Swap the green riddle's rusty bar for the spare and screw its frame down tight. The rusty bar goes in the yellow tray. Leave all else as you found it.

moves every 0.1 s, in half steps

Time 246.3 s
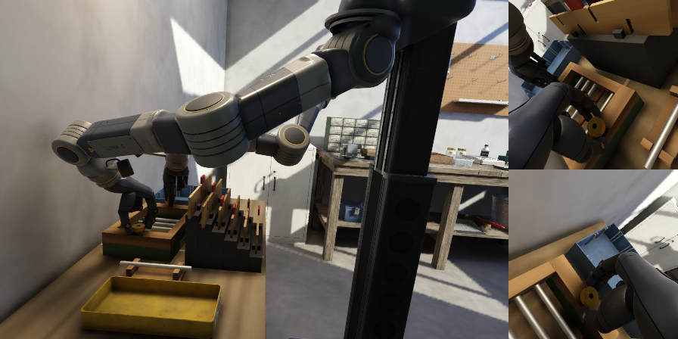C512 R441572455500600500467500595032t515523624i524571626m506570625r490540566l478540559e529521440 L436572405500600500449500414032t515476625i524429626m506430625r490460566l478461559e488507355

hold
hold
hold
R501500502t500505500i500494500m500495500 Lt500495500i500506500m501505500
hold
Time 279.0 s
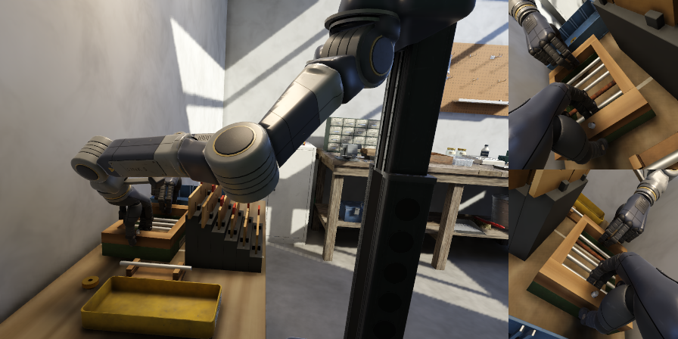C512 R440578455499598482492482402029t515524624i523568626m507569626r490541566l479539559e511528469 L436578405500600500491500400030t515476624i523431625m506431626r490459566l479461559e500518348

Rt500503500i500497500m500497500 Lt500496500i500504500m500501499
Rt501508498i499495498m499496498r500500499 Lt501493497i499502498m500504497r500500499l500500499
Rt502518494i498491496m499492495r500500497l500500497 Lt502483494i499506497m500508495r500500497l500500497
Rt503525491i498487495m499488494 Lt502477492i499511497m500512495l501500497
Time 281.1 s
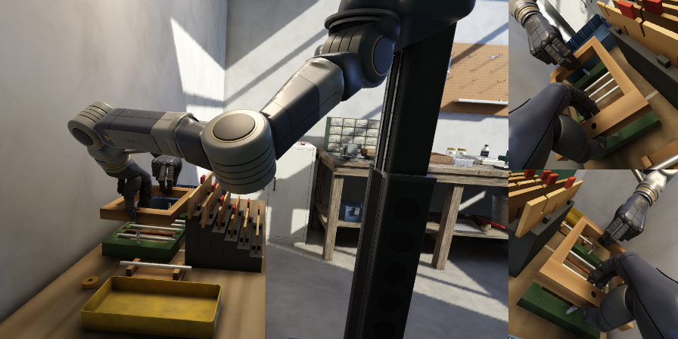C512 R440564455498598480492480402025t515527624i524566625m506567625r490542556l478541552e510525466 L436563405500600500491500400030t515475624i523431625m506431626r491459557l478459552e499514345

L501466502t500503500i500496500
R503496516 L503462501t500503500i500498500m500497500r500501502l501500502e490480494
R504496540 L504466503i500499500r499501504
R504496569 L504476503l501501505
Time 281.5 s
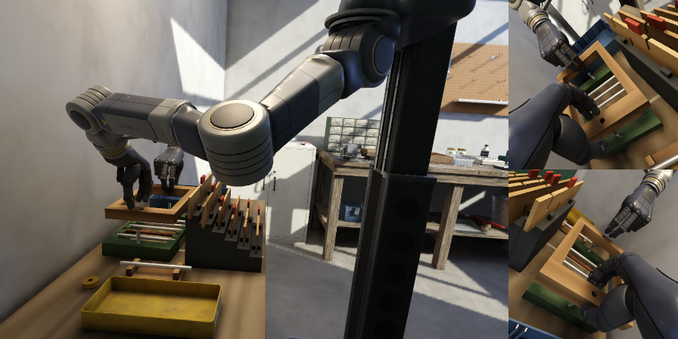C512 R440564461498598479492479403025t515527624i524567626m506567626r490542556l478541552e509525468 L436555405499600500491500400037t515479624i523428625m506427626r490460560l479460554e498510343

R503494591 Lr499499505l500501503
R503494605 L504504514504498498500r500499504
R503494609 L504520531510498498500l500500502
R503494609e468478564 L504536551517500499500i500499500r500500502
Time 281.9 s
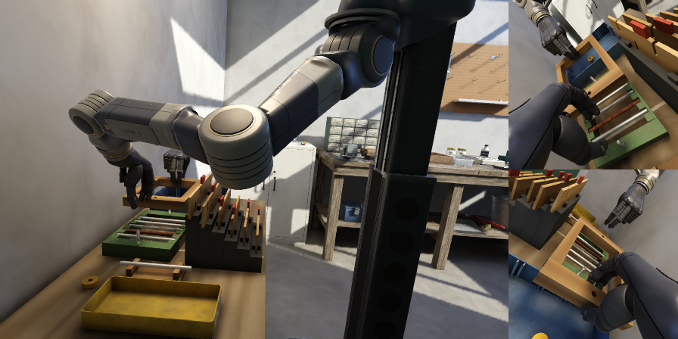C512 R441563484498598478492478403025t514527624i524566626m506567626r490542556l478541552e504524479 L436557410501600505492505400037t515479624i523427625m506427626r490459564l478460557e498512345

R504494607e469474565 L507548565524500500500
R505494604 L507550563524500500500r500501501l500500502
R503494605 L505544544517500499500
R504494593 L504530522509500500500
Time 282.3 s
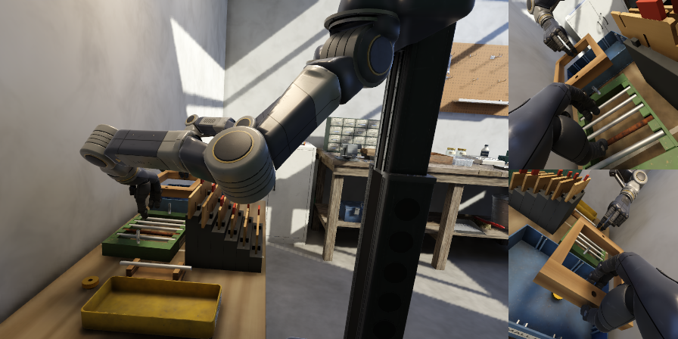C512 R441562507498598478492478403025t514527624i524566626m506567626r490542556l478541552e499518495 L437568422502598520492520402038t515479624i523427625m506427626r490460566l478461559e499520352

R505494571 L504512509
R504496542
R503496516t504524492i497485495m500486494r500501499l500501499
hold
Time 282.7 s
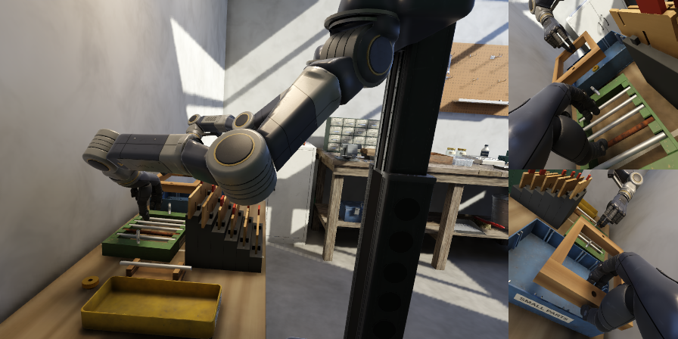C512 R441562515498598478492478403025t515527624i524567625m507567626r490543556l478542551e498515504 L437568423502598521492521402038t515479624i523427625m506427626r490460566l478460559e499521353

hold
hold
hold
hold
R503496496
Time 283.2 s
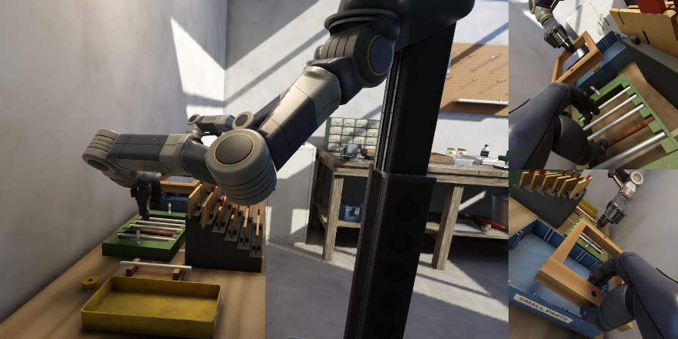C512 R441562515498598479492479403025t515527624i523567625m507567626r490543556l478542551e498515504 L437568423502598520492521402038t515479624i523427625m506427626r490460566l478460559e499521353

hold
hold
hold
L502508499t500497500i500504500m500505499
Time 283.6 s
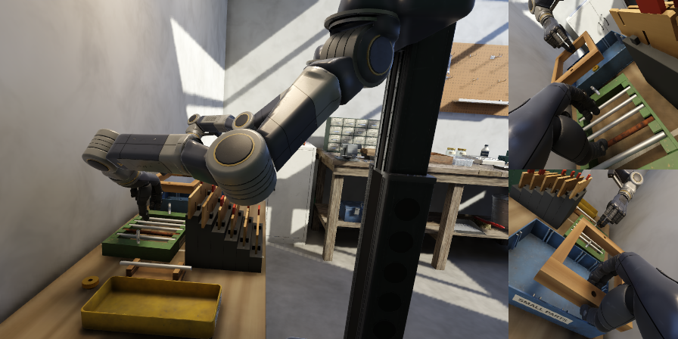C512 R441562515498598479492479403025t515527624i523567625m507567626r490543556l478542551e498515504 L437569423502598520492521402037t515479624i523427625m506427626r490460566l478460559e499521353

L502516499t500489500i500512500m500512499
L503520501m500511500
L503520501t500495499i500502499m500502499
L504520498t500500501i500503500m500502500e495498504
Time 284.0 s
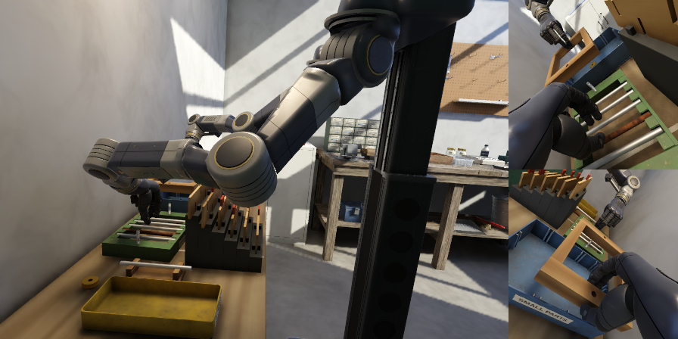C512 R441562515498598479492479403025t515527624i523567625m507567626r490543556l478542551e498515504 L437573423502598521492521402018t515469624i524436625m506437625r490460566l478460559e500522354

L504518498t500499500i500502500m500502500
Rt502523492 L502518499t501489497i499508498m500507498r500500498l501500498
L502520499t500498500i500501500m500501500r500500501l501500500
L502518499t501491498i500504499m500503499r500500499l501500499
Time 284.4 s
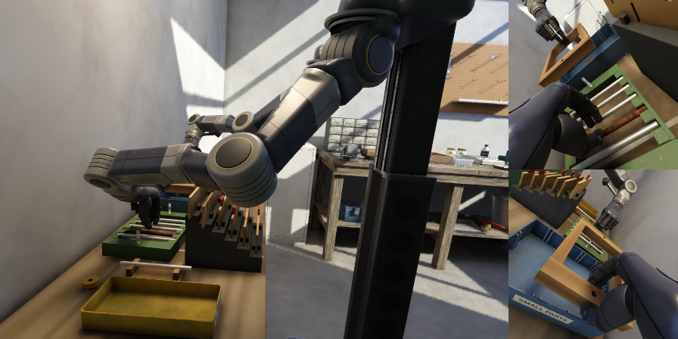C512 R441562515498598479492479403025t515527624i523567625m507567626r490543556l478542551e498515504 L437578422502598521492521402009t515465623i523441625m506441624r490460566l479461559e500523355

L504518500t500504501i501498501m500498501r500500501l500500501
L504514500t500503501m500498501
L502510499
L502508499
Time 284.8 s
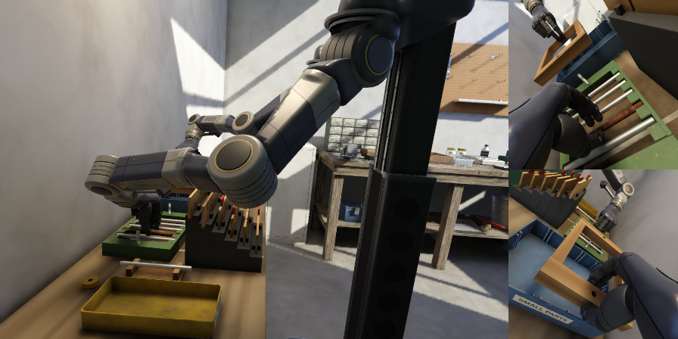C512 R441562515498598479492479403025t515527624i523567625m507567626r490543556l478542551e498515504 L437581422502598521492521402013t515467624i524440625m506439625r490460566l479460559e500523356

L502508499
L502508499
L502506499
hold
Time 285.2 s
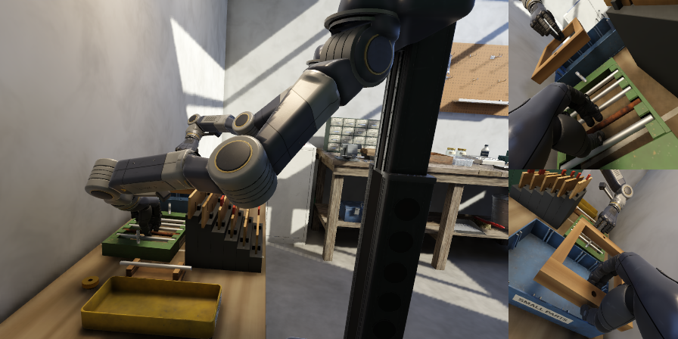C512 R441562515498598479492479403025t515527624i523567625m507567626r490543556l478542551e498515504 L437583422502598521492521402013t515467624i524440625m506439625r490460566l479460559e500524357

hold
Lt500497500i500504500m500504500
Lt500496500m500505500
Lt500496500i500505500m500505500
Lt499500500i499501500m500501500
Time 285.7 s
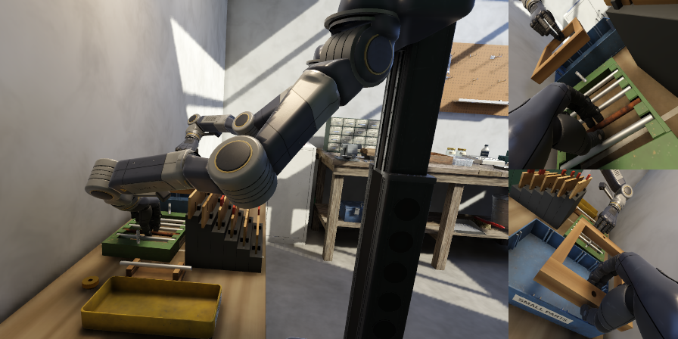C512 R441562515498598479492478403025t515527624i523567625m507567626r490543556l478542551e498515504 L437583422502598521492521402008t515465625i524443626m506442626r490460566l479460559e500524357

Lt500495498i499503499m500503498r500500499l500500499
Lt501489496i499505498m500505497r500500497l500500497
Lt502486495i499506497m499506496
L504488500m499506497r500500497l501499497
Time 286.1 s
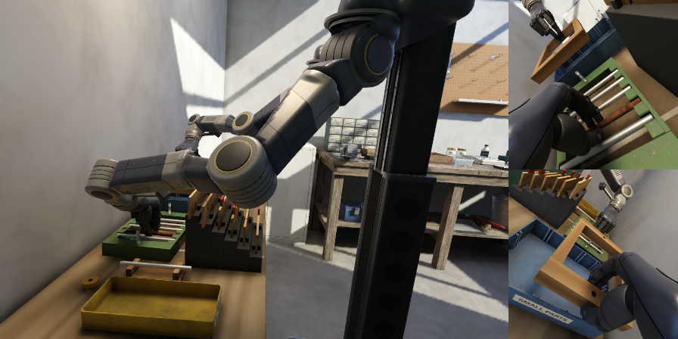C512 R441562515498598479492478403025t515527624i523567625m507567626r490543556l478542551e498515504 L437583422502598520492520402006t515463624i524443625m506443625r490460563l478460557e500524357

L504472500t501487496i498507498m499507497r500500497l501499498
L502452499l501499498
L502440499r500500497l500500498
L502442499e492482484
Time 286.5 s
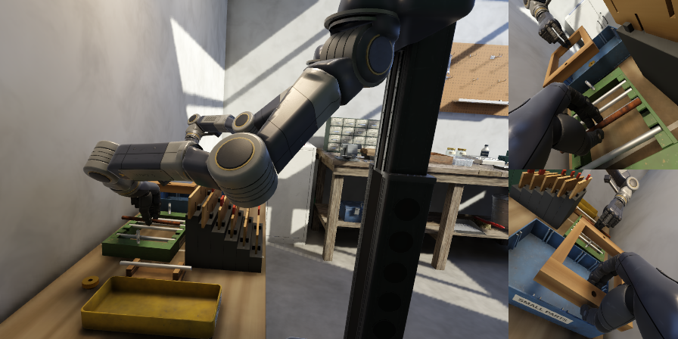C512 R441562515498598479492478403025t515527624i523567625m507567626r490543556l478542551e498515504 L437573422501598521492521402005t515463624i523443626m506443625r490460560l479459554e500522354

L502454499r500499497l500500498e491482486
L503472501
hold
Lm500506497r500499499l500499498
hold
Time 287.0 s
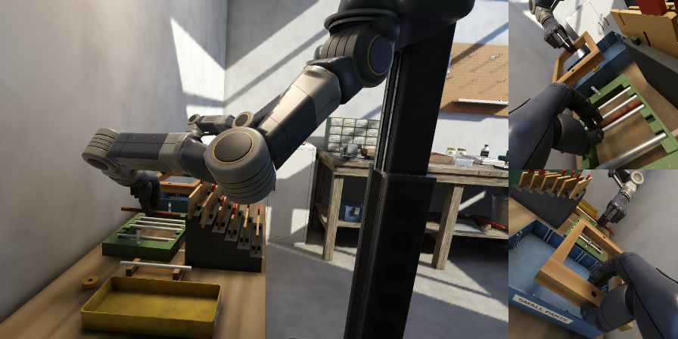C512 R441562515498598479492479403025t515527624i523567625m507567626r490543556l478542551e498515504 L437568423502598520492520402005t515463624i523443626m506443625r490459557l478459551e499520352

L502498495
L502498477r499499499
L502498453496498500500
L502498428494498501500
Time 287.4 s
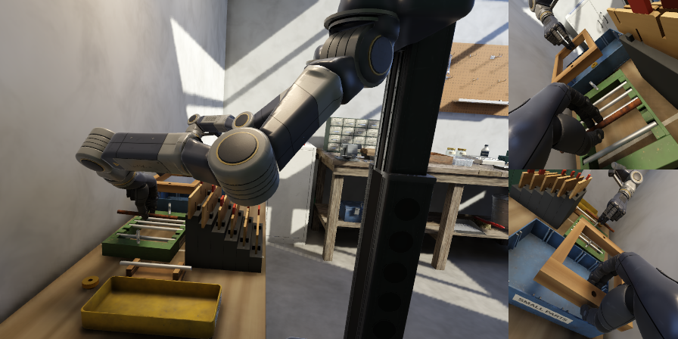C512 R441562515498598479492478403025t515527624i523567625m507567626r490543556l478542551e498515504 L437568417502598519493519402005t515463624i523443626m506443625r490458556l478458551e501520350

Rt502523493m499485493 L502496411494498501500e511486468
L502496402491498500500e512482465
L506498400491498500500e515486466
R504498500 L522498406491500500500e528492465
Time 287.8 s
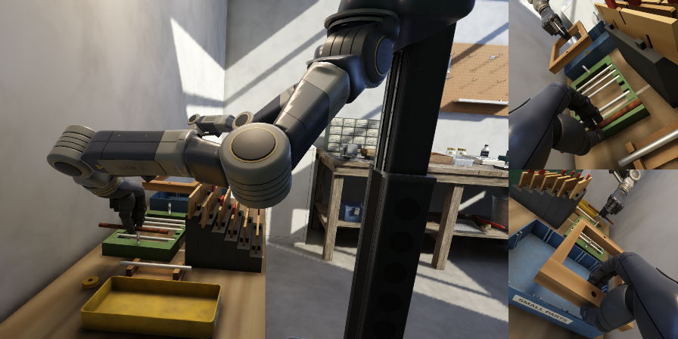C512 R441562515498598479492479403025t515526624i523566625m507566625r490543556l478542551e498515504 L437568394501599513495513401005t515463624i523443626m506443625r490458556l478458551e505518342

L537496410491500500500e540498463
L553496415491498500500e553502462
L564498421491498500500m500505498r500499499e562506462
L566498425491498500500e564506468
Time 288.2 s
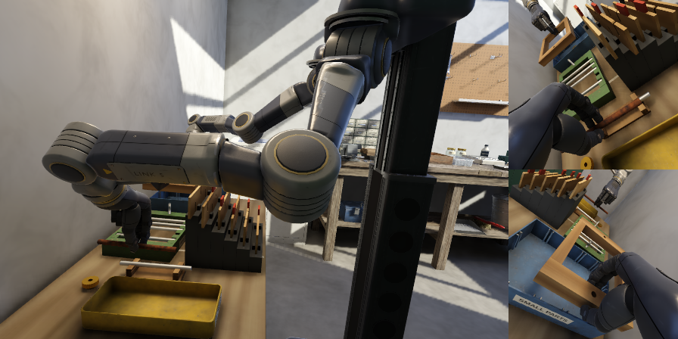C512 R441562515498598479492478403025t515526624i523566625m507566625r490543556l478542551e498515504 L449568375500600506496506400005t515463624i523443626m506443625r490457556l478458551e517519334

L565498427491498500500e562504473
L563498428491500500500e560502478
L560502434493500499500e556502483
L539518457496500500500
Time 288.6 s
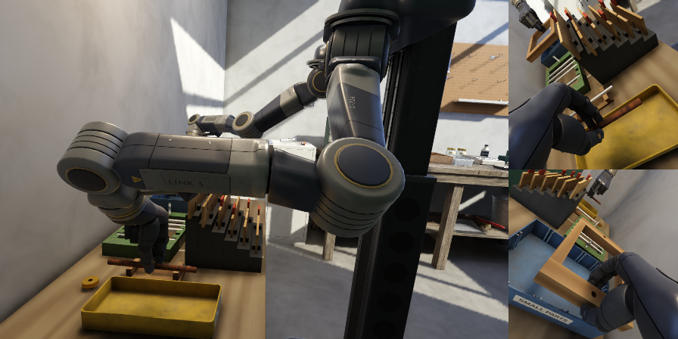C512 R441562515498598479492479403025t515526624i523566625m507566625r490543556l478542551e498515504 L461568360500600501496501400005t515463624i523443626m506443625r490457556l478458551e532520328

L518530483
L505522496
hold
hold
